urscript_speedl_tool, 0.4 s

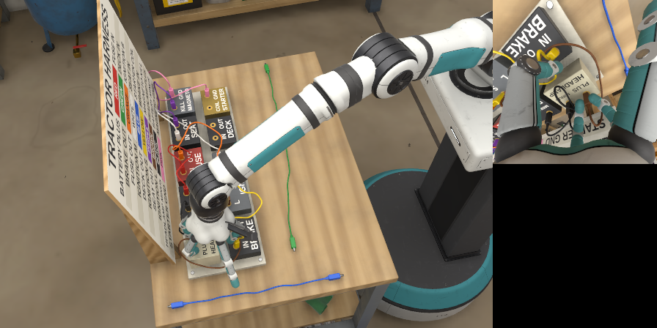R -135 1087 496, -8 100 -2, -98 -9 -18, 66, tips 0 -43 146, 113 -36 129, 13 38 143, -14 36 143, -109 -35 132. Base. Camera 1171, -4 84 55, 100 5 0

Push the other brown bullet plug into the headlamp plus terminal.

speedl(in_tool([-0.001, -0.006, 0.001, 0.00, 0.00, 0.00]), a=5)
rq_move(156)
set_thumb([0.000, 0.010, 0.003])
set_index([0.000, 0.000, 0.000])
set_middle([0.019, -0.011, 0.008])
set_ring([-0.018, -0.010, 0.007])
set_little([0.000, 0.000, 0.000])
set_base([0.000, 0.000, 0.000])
